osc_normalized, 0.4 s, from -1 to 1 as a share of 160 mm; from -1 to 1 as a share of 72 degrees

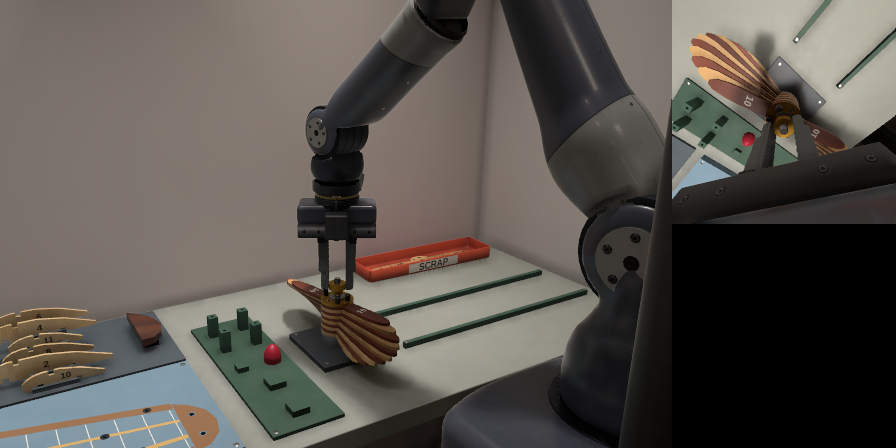R 483 103 111, 0 0 -100, -52 -86 0, 25. Base. Camera -277 539 476, 83 -47 -30, -50 -87 0

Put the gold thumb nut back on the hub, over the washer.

[-0.001, -0.004, -0.001, 0.000, -0.001, -0.657, 0.66, 0.000, 0.000, 0.000]
